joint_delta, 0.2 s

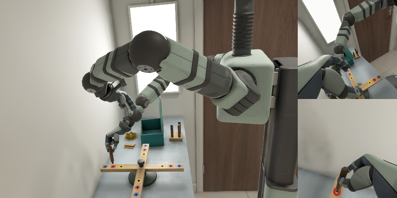R joints 85 8 59 69 14 15 -21, 608 77 156, -1 56 -83, 100 3 1, 4, tips 13 27 104, 13 50 105, 6 38 52, -8 36 47. L joints 134 38 35 95 12 -63 -67, 443 143 398, -47 -12 -88, -25 97 0, 53, tips 12 -7 105, 20 -72 106, 6 -72 105, -9 -34 55. Torso joints 811. Base. Camera 102 844 720, 33 -88 -34, -94 -32 -8

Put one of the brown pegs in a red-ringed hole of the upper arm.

R494495498491496498498496t501512496i502488496m500500500r500500500 L500500500500500500500499t500501500i500501500m500500500r500500500 B500500500
